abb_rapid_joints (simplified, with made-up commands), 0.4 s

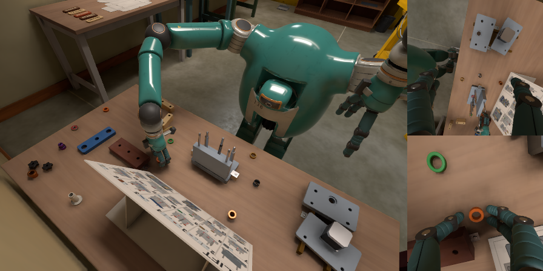R joints 93 62 -96 86 -81 66 146, 524 -268 17, 0 1 -100, 25 97 1, 40, tips 0 -29 146, 12 28 147, -12 28 146. L joints 113 83 -61 122 -55 104 83, 319 224 333, 1 0 -100, 98 21 0, 126, tips 0 75 145, 12 -74 147, -12 -74 147. Torso joints 472. Base. Camera 816 104 682, -56 -34 -75, -57 82 6
T_ROB_R: MoveAbsJ [93.3,61.9,-96.4,86.1,-81.4,66.0,146.1], v10, fine, tool0;
T_ROB_R: g_MoveTo 39.7;
T_ROB_R: Set_thumb [0.0,-28.8,145.6];
T_ROB_R: Set_index [11.5,27.8,146.7];
T_ROB_R: Set_middle [-11.5,28.1,146.1];
T_ROB_L: MoveAbsJ [113.2,83.5,-60.7,122.0,-54.8,104.2,83.2], v10, fine, tool0;
T_ROB_L: g_MoveTo 126.1;
T_ROB_L: Set_thumb [0.0,75.1,145.4];
T_ROB_L: Set_index [11.5,-74.1,146.5];
T_ROB_L: Set_middle [-11.5,-74.1,146.5];
Set_torso [471.7];
Set_base [0.0,0.0,0.0];

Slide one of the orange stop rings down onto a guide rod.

T_ROB_R: MoveAbsJ [93.3,61.9,-96.4,86.1,-81.4,66.0,146.0], v10, fine, tool0;
T_ROB_R: g_MoveTo 23.6;
T_ROB_R: Set_thumb [0.0,-20.1,145.6];
T_ROB_R: Set_index [11.5,19.2,146.7];
T_ROB_R: Set_middle [-11.5,20.0,146.4];
